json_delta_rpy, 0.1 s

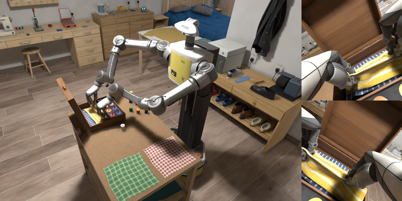R 696 -345 80, 8 11 -99, 100 4 9, 0, tips 17 42 136, 26 53 135, 9 54 137, -11 51 131. L 685 -195 76, 9 -10 -99, -100 -4 -9, 0, tips 17 -43 135, 25 -54 136, 3 -50 135, -12 -51 131. Base. Camera 1033 958 1054, -46 -66 -59, -83 55 2

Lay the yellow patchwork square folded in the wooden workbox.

{"right": {"position": {"x": 1.5, "y": 0.1, "z": 5.2}, "rotation": {"roll": 0.0, "pitch": -1.9, "yaw": 0.0}}, "left": {"position": {"x": 0.7, "y": 0.6, "z": 5.2}, "rotation": {"roll": 0.0, "pitch": -1.9, "yaw": 0.1}}}
